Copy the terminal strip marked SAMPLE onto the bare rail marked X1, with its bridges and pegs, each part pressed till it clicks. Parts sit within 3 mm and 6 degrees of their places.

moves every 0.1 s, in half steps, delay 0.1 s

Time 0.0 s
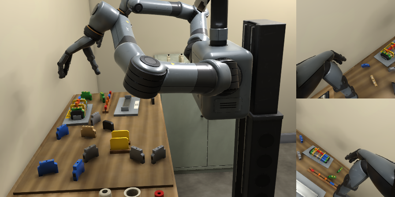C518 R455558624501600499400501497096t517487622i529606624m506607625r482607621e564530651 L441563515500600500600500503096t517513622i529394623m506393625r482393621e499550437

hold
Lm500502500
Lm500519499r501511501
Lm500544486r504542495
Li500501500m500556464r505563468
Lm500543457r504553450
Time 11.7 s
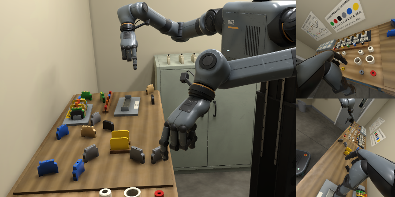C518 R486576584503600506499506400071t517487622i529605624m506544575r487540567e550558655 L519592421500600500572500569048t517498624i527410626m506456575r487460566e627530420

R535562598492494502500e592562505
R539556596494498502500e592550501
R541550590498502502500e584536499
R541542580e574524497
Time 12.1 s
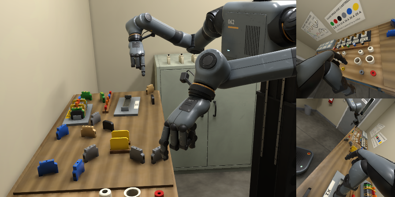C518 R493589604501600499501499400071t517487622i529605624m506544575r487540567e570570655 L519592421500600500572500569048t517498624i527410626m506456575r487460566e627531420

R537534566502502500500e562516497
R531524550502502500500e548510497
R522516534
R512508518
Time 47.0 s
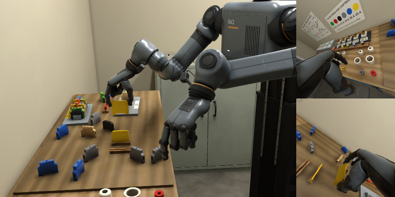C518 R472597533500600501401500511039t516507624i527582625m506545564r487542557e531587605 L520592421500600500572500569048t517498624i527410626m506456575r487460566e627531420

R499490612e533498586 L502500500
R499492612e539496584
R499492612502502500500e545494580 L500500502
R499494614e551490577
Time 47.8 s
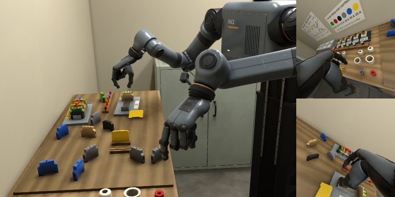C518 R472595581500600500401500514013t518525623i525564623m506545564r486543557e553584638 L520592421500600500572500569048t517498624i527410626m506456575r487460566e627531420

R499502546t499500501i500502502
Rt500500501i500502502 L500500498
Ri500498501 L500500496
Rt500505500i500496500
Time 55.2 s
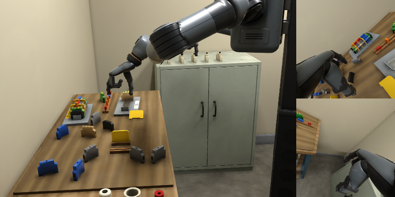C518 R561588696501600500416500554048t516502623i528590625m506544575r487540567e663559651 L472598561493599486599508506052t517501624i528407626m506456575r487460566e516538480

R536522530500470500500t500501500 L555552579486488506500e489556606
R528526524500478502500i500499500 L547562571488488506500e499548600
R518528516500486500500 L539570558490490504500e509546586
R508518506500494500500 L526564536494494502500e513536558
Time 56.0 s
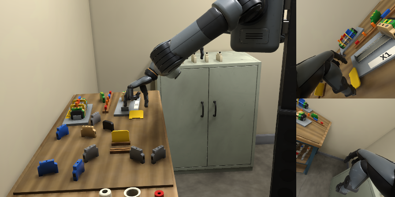C518 R568594702500600500408500538047t516503623i527589625m506544575r487540567e667556650 L484618578490596475598514515052t517501624i528407626m506456575r487460566e517552505

L500500500500500500500
hold
hold
L500510498500504502500
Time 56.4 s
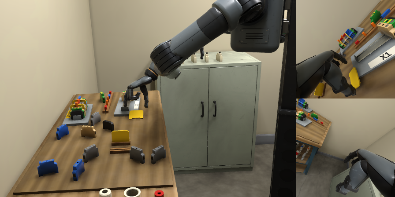C518 R568594702500600500408500538047t516503623i527589625m506544575r487540567e667556650 L484618578490596475598514515052t517501624i528407626m506456575r487460566e517552505

L498518498500510502500
L498522496
L498522498500506502500
L500522500
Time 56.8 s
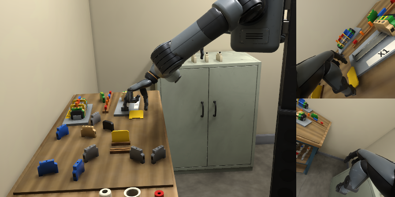C518 R568594702500600500408500538047t516503623i527589625m506544575r487540567e667556650 L483622577488596475598515510052t517501624i528407626m506456575r487460566e518553504

L500518500
L500510500
hold
hold
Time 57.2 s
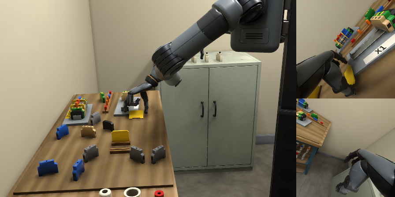C518 R568594702500600500408500538047t516503623i527589625m506544575r487540567e667556650 L483625577487596475598516509052t517501624i528407626m506456575r487460566e518554505

hold
L500504500
L500508500
hold
hold
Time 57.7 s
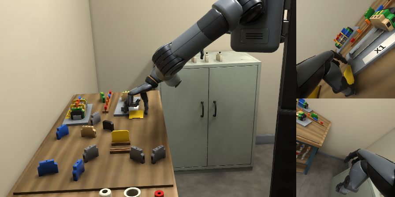C518 R568594702500600500408500538047t516503623i527589625m506544575r487540567e667556650 L483626577487596475598516509052t517501624i528407626m506456575r487460566e519554505

L500500500
hold
Lt500498500
Lt500496500i500502500
hold
Lt500496500
Lt500496500i500502500
hold
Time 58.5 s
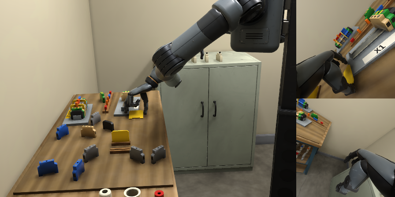C518 R568594702500600500408500538047t516503623i527589625m506544575r487540567e667556650 L483626577487596475598516509046t517496624i528409626m506456575r487460566e519554505

Lt500497500i500502500
Lt500497500i500502500
Lt500497500
Li500502500
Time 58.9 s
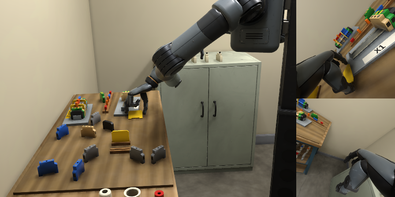C518 R568594702500600500408500538047t516503623i527589625m506544575r487540567e667556650 L483626577487596475598516509041t517492624i527412626m506456575r487460566e519554505

Lt500498500i500502500
Lt500498500
Li500502500
Li500503500
L500502500t500501500i500499500
Lt500497500i500503500m500500498r500500499
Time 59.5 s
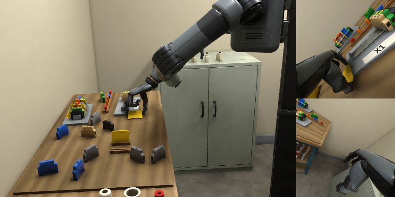C518 R568594702500600500408500538047t516503623i527589625m506544575r487540567e667556650 L483626577487596475598516509039t517491624i527414625m506456575r487460566e519554505

L502504500t500494500i500506500m500500497r500500497
hold
L500504500t500494500i499507500m500500497r500500497
Lm500500497r500500497
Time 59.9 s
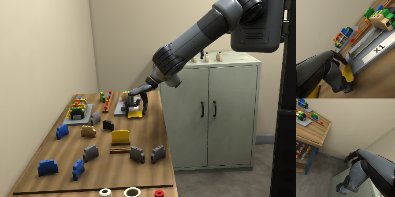C518 R568594702500600500408500538047t516503623i527589625m506544575r487540567e667556650 L483626577487596475598516509038t516489624i527414625m506456572r487460563e519555505

Lt501494500m500500497
R500500500 L500502498500500498500m500500497r500500497
Lm500500497r500500497
Lm500500497
hold
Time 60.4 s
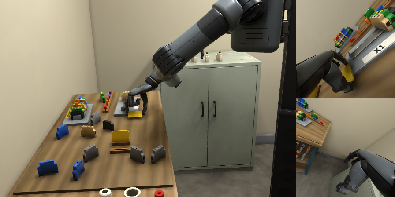C518 R568594702500600500408500538047t516503623i527589625m506544575r487540567e667556650 L483626577487596475598516509037t516489624i527414625m506456568r487460559e519554505

Lm500500497r500499498
hold
L500504500
Lm500499498r500498499
L500502498
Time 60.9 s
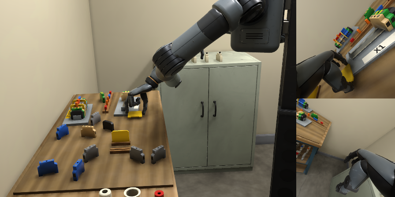C518 R568594702500600500408500538047t516503623i527589625m506544575r487540567e667556650 L483626578487596475598516509037t516489624i527414625m506456564r487458557e519555505

hold
hold
hold
L500478500
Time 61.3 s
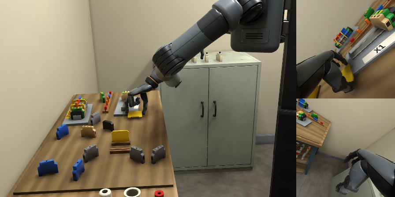C518 R568594702500600500408500538047t516503623i527589625m506544575r487540567e667556650 L483626577487596475598516509038t516489624i527414625m506455563r486457556e519554505

L500454498
L496430486506500500500t501494499i500506499
L494420468514500498500t500493499i499507499e487466436
L493428444522500498500t500502500i500502500m500501512r500503511e495460406
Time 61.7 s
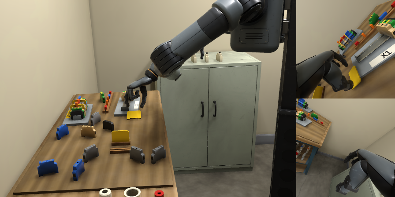C518 R568594702500600500408500538047t516503623i527589625m506544575r487540567e667556650 L483613575488597480598514510026t518481623i526423625m506455563r486457556e517550497

L495460454518500498500t499498500i499504500
L498488480t500498500i500504500
Lt500496500i500505500
Lt500496500i500505500
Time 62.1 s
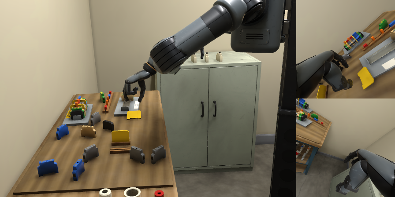C518 R568593701500600500408500538047t516503623i527589625m506544575r487540567e667556650 L482608569489599488599513511021t517479623i526428625m506456575r487460567e517546488

L500500502t500497500i500504500
Lt500497500i500505500
Lt500497500i500505500
Lt500497500i500505500
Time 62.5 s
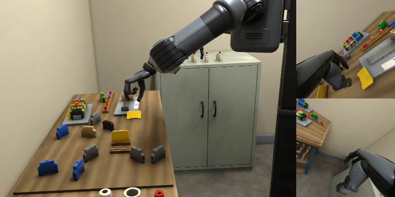C518 R568594702500600500408500538047t516503623i527589625m506544575r487540567e667556650 L482608569489599488599513511014t517476623i525434625m506456575r487460567e517546488

Lt500496500i500505500
Lt500496500i500505500
Lt500496500i500505500
Lt500496500i500505500
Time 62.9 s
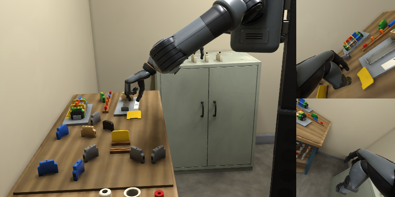C518 R568594702500600500408500538047t516503623i527589625m506544575r487540567e667556650 L482608569489599488599513511007t517472623i525440625m506456575r487460567e517546488

Lt500496500i500505500
Lt500496500i500505500
Lt499496500i499506500
Lt499496500i499506500
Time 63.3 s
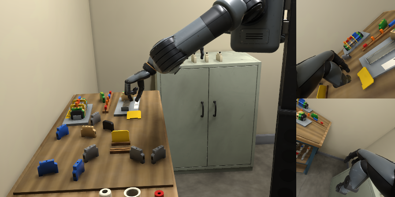C518 R568594702500600500408500538047t516503623i527589625m506544575r487540567e667556650 L482608569489599488599513511000t517467623i524445625m506456575r487460567e517546488

Lt500496500
L500500500t500499500i500498500
L498500504492498498500t500506500i501486501
L498502510484498496500t500512500i502481500
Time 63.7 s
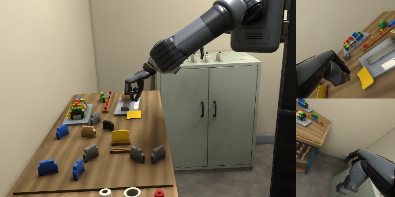C518 R568594702500600500408500538047t516503623i527589625m506544575r487540567e667556650 L482608569489598486599512511000t517465623i524446626m506456575r487460567e517547489

L496506516476496494500t500517500i502477500
L494514518468494492500t500518500i502480499
L494526518466494492500t500519500i502482500
L496538518468494492500t500519500i501483499
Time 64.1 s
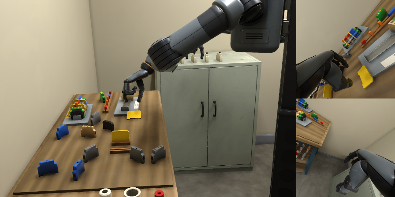C518 R568594702500600500408500538047t516503623i527589625m506544575r487540567e667556650 L481611572496594465599509513031t517486624i527420625m506456575r487460567e515548502

L496544512476496494500t500515500i501487500
L498540506488498498500
L500528500496500500500
hold
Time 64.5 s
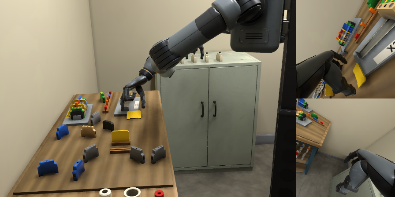C518 R568594702500600500408500538047t516503623i527589625m506544575r487540567e667556650 L481619573499589454599508514052t517501624i528408625m506456575r487460567e517551512

L500502500500500500500
hold
hold
hold
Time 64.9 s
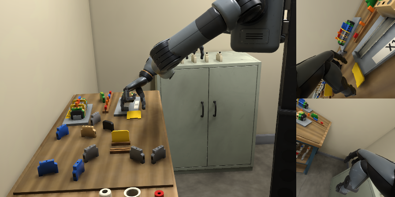C518 R568594702500600500408500538047t516503623i527589625m506544575r487540567e667556650 L481619573499589454599508514052t516501624i528407625m506456575r487460567e517552512

L500512500e500498504
L500524498500498502500e502504508
L502528498e506508508
L500524500
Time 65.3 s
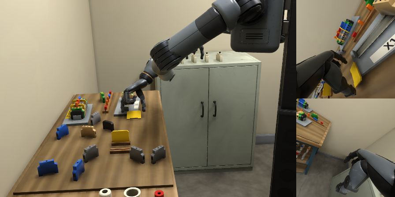C518 R568594702500600500408500538047t516503623i527589625m506544575r487540567e667556650 L481623573499589454599509515052t516501624i528407625m506456575r487460567e517552513

L500520502
L500518500
L502514500
L500510498
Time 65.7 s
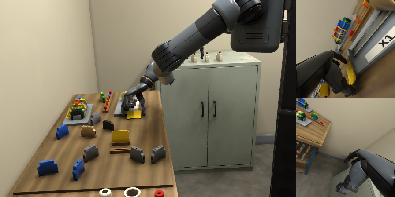C518 R568594702500600500408500538047t516503623i527589625m506544575r487540567e667556650 L481627573499589454599509515052t516501624i528407625m506456575r487460567e518554514

hold
L500502500
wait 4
Lt501500500
L500502500
hold
Lt502499500
hold
hold
Lt501495500i500503500
Lt501494500
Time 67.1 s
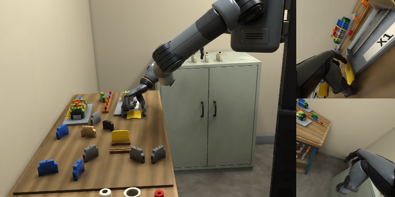C518 R568594702500600500408500538047t516503623i527589625m506544575r487540567e667556650 L481628573499589454599508515052t516500623i528408625m506456575r487460567e519554515

hold
Lt501494500i500503499
Lt501494500i500503499
Lt501494501i500504500
Lt501494500i499506500
Li499506500
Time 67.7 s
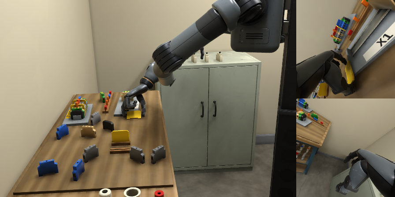C518 R568594702500600500408500538047t516503623i527589625m506544575r487540567e667556650 L481628574499589454599508515043t516495623i527414625m506456575r487460567e519554515

Lt501496500i500505500
Lt501498500i500502500r500500499
Lt501494501i499506500m500500498r500500498
L500502498t501490501i499509500m500500497r500500497
Lr500500497
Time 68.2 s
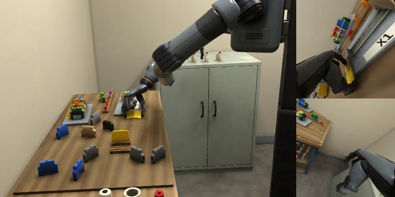C518 R568594702500600500408500538047t516503623i527589625m506544575r487540567e667556650 L481628574499589454599509515040t516494624i527418625m506456573r487460565e519554515

Lm500500497r500500497
Lm500500497r500500497
Lm500500497r500500497
Lm500500497r500500497
hold
Lm500500497r500499497
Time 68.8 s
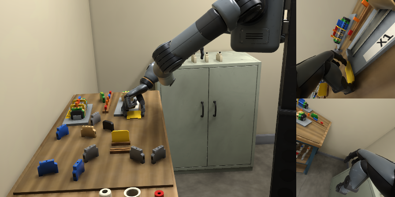C518 R568594702500600500408500538047t516503623i527589625m506544575r487540567e667556650 L481628574499589454599509515040t515493624i527418625m506456567r487460559e519554515

hold
Lm500500497
Lm500500497r500499499
hold
L500488498
L500466498m500499499r500499499
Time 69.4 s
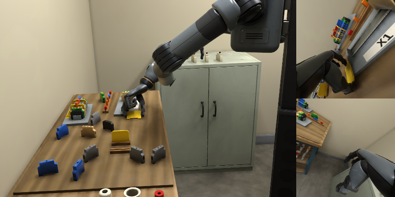C518 R568594702500600500408500538047t516503623i527589625m506544575r487540567e667556650 L481628574499589454599509515040t516493624i527418625m506456564r487458557e518554514

L496438488506500500500
L496420468512500500500
L495420444522500500500e483462398
L493436422532500500500
